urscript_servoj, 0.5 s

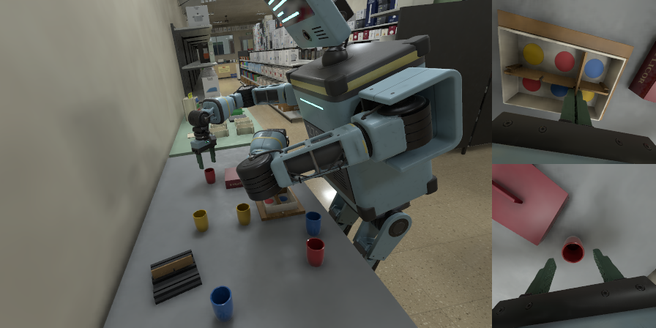R joints 100 54 -90 97 -95 84 -92, 499 -315 103, 0 1 -100, 71 70 0, 68. L joints 89 -7 -99 110 -110 90 118, 228 -102 44, 0 0 -100, 0 -100 0, 2. Torso joints 473. Base. Camera 434 695 546, -10 -90 -43, -98 16 -10
servoj([1.7517, 0.9434, -1.5780, 1.6930, -1.6542, 1.4668, -1.5989]) # right
rq_move(98) # right
servoj([1.5543, -0.1189, -1.7346, 1.9120, -1.9181, 1.5642, 2.0545]) # left
rq_move(251) # left
set_torso([0.473])
set_base([0.000, 0.000, 0.0000])

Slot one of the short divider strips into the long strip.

servoj([1.7525, 0.9430, -1.5775, 1.6912, -1.6537, 1.4672, -1.6005]) # right
servoj([1.5399, -0.1160, -1.7548, 1.8977, -1.9372, 1.5478, 2.0447]) # left
rq_move(255) # left
